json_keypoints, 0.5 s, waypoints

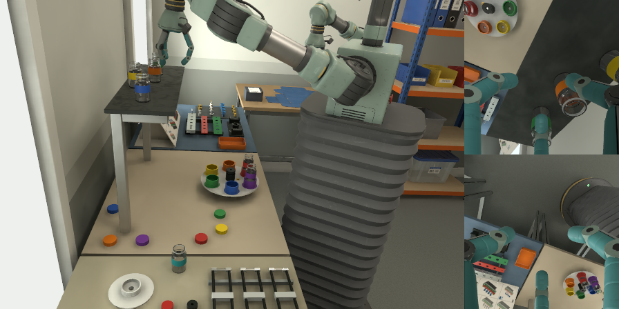R 294 -428 1222, 0 0 -100, -40 92 0, 73, tips 0 -44 146, 39 22 146, -38 22 146. L 598 259 1308, 10 -1 -100, 1 100 -1, 66, tips 0 41 147, 35 -20 146, -35 -21 147. Base. Camera -58 1203 1539, 36 -82 -44, -90 -43 7
{"right": {"points": [293.8, -428.6, 1341.8, 312.1, -470.9, 1221.7, 275.3, -385.7, 1221.9], "thumb": [0.0, -44.3, 145.9], "index": [38.6, 21.9, 146.4], "middle": [-38.3, 22.5, 146.0]}, "left": {"points": [586.3, 260.0, 1427.7, 598.7, 302.1, 1308.0, 597.5, 216.2, 1308.5], "thumb": [0.0, 41.0, 146.6], "index": [35.5, -20.3, 146.5], "middle": [-35.4, -20.8, 146.7]}, "base": [0.0, 0.0, 0.000]}

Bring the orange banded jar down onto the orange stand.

{"right": {"points": [294.2, -429.3, 1341.5, 312.5, -471.6, 1221.3, 275.6, -386.2, 1221.6], "thumb": [0.0, -45.0, 146.0], "index": [39.7, 22.6, 146.4], "middle": [-38.2, 22.1, 146.0]}, "left": {"points": [630.5, 283.1, 1448.7, 645.1, 327.1, 1329.9, 645.3, 240.7, 1329.4], "thumb": [0.0, 41.8, 146.5], "index": [35.6, -20.2, 146.4], "middle": [-35.7, -20.9, 146.8]}}
